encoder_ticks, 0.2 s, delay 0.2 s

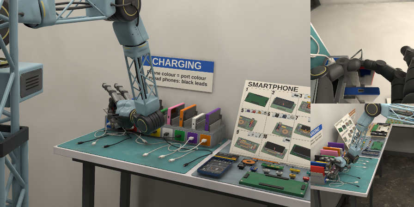R joints 31 77 -2 84 -77 -86 23, 835 -160 101, 70 72 -2, 7 -4 100, 5, tips 0 -16 159, 30 95 176, 0 12 161, -30 94 177. Torso joints 644. Camera -938 -542 495, 97 10 -20, 12 -99 5
2395,2929,2030,3004,1169,1067,2309,5,0,-16,159,30,95,176,0,12,161,-30,94,177,644

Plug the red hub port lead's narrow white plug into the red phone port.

2396,2930,2028,3001,1165,1062,2300,0,0,-3,150,30,95,176,0,-10,147,-30,94,177,644
